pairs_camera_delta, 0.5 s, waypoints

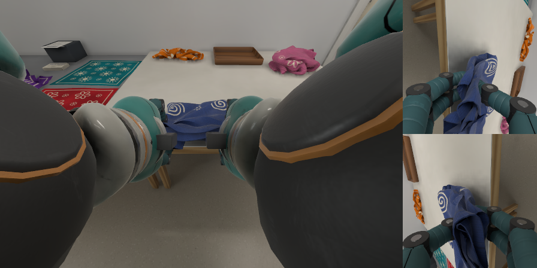R 51 -4 267, 0 -8 100, 1 100 8, 3, tips 0 -10 143, 12 10 145, -12 10 144. L -71 -5 267, -1 -9 100, 2 -100 -9, 3, tips 0 10 144, 12 -10 145, -12 -10 145. Base. Head 0 45. Camera 1046, 0 -71 -71

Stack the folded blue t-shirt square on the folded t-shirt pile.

R: position x=+2 y=-182 z=-13 rotation rx=-24.5 ry=+0.0 rz=+0.1 grip=-3 thumb thumb_x=+0 thumb_y=+14 thumb_z=-7 index index_x=+0 index_y=-10 index_z=-4 middle middle_x=+0 middle_y=-10 middle_z=-4 | L: position x=-4 y=-184 z=-13 rotation rx=-24.9 ry=+0.1 rz=-0.9 grip=-3 thumb thumb_x=+0 thumb_y=-15 thumb_z=-7 index index_x=+0 index_y=+11 index_z=-4 middle middle_x=+0 middle_y=+12 middle_z=-5
